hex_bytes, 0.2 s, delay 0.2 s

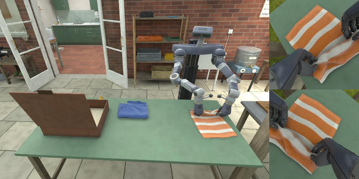R 573 893 1050, 14 80 58, 7 58 -81, 1, tips 17 43 122, 21 60 126, 4 58 125, -13 53 122, -28 54 110. L 754 894 1038, -6 80 59, 17 -57 80, 0, tips 18 -45 121, 23 -61 126, 4 -58 125, -12 -53 122, -28 -55 109. Base. Camera 1744, -1 52 85, 100 2 0

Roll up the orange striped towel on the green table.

8157677FB71E7E57E9FFF8008008008008008008008008008008008008008008008198AA8058E27EC818FFF800800800800800800800800800800800800800800800800800800
